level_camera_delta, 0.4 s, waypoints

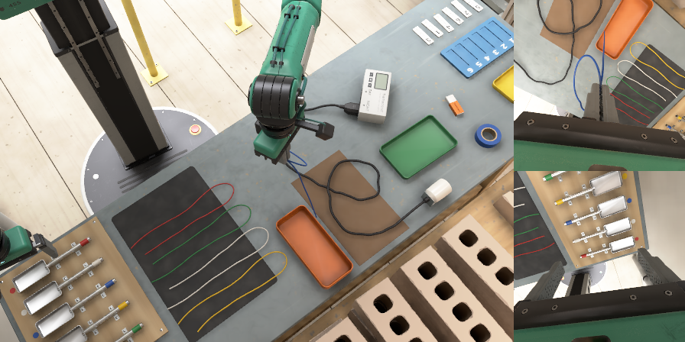R -503 998 257, 0 100 0, -89 0 -46, 110. L 11 967 471, 7 100 -5, -53 0 -85, 2. Base. Camera 1252, -4 91 41, 100 4 0

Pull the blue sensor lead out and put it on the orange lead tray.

R500500500500500500500 L500500500500500500498 B500500500
